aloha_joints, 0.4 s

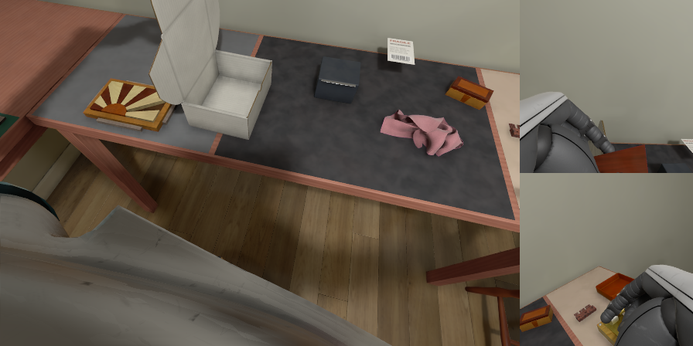R joints -20 128 -21 116 135 33 53, 519 -420 223, 58 58 -57, 71 -71 0, 24, tips 15 19 124, 15 74 125, 6 44 74. L joints -11 85 39 96 113 -55 39, 499 440 392, 28 -76 -59, -94 -35 -1, 12, tips 15 -27 124, 15 -66 125, 7 -44 68. Torso joints 308. Base. Head 26 60. Camera 127 30 546, 45 22 -87, 44 -90 0
[-0.185, 1.480, 0.687, 1.675, 1.973, -0.953, 0.674, 0.13, 0.015, -0.027, 0.124, 0.015, -0.066, 0.125, 0.007, -0.044, 0.068, -0.352, 2.233, -0.364, 2.026, 2.359, 0.568, 0.932, 0.26, 0.015, 0.019, 0.124, 0.015, 0.074, 0.125, 0.006, 0.044, 0.074, 0.308, 0.000, 0.000, 0.000, 0.452, 1.051]

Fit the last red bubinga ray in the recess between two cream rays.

[-0.185, 1.481, 0.688, 1.680, 1.968, -0.952, 0.681, 0.00, 0.015, -0.031, 0.123, 0.016, -0.062, 0.124, 0.007, -0.044, 0.068, -0.351, 2.227, -0.365, 2.020, 2.352, 0.562, 0.936, 0.25, 0.015, 0.019, 0.124, 0.015, 0.074, 0.125, 0.006, 0.044, 0.074, 0.308, -0.016, 0.084, 0.001, 0.450, 1.052]
